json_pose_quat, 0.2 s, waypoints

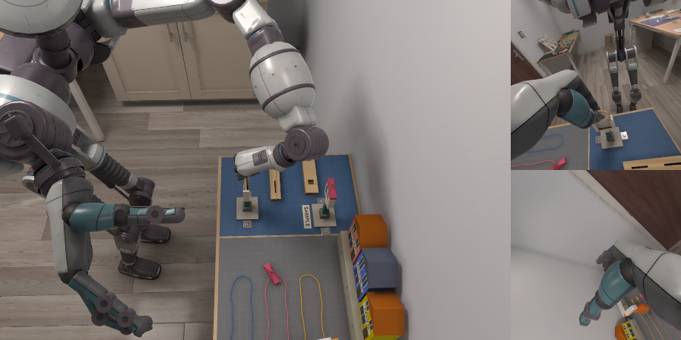R 553 -585 715, 98 -13 -15, -18 -90 -41, 119, tips 21 -14 152, 30 130 154, 6 130 155. L 598 -120 233, -15 22 -96, 93 35 -7, 0, tips 21 -50 153, 25 -68 155, 9 -55 79. Base. Camera 708 -747 1220, -8 54 -84, 99 14 0
{"right": {"position": [0.553, -0.585, 0.715], "rotation": [0.095, -0.728, 0.207, -0.647], "gripper": 0.119, "thumb": [0.021, -0.014, 0.152], "index": [0.030, 0.130, 0.154], "middle": [0.006, 0.130, 0.155]}, "left": {"position": [0.598, -0.120, 0.233], "rotation": [0.127, -0.567, -0.813, -0.048], "gripper": 0.000, "thumb": [0.021, -0.050, 0.153], "index": [0.025, -0.068, 0.155], "middle": [0.009, -0.055, 0.079]}, "base": [0.000, 0.000, 0.000]}

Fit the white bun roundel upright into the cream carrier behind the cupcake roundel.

{"left": {"position": [0.597, -0.120, 0.228], "rotation": [0.133, -0.564, -0.814, -0.042], "thumb": [0.023, -0.064, 0.147], "index": [0.028, -0.054, 0.149], "middle": [0.009, -0.054, 0.079]}}
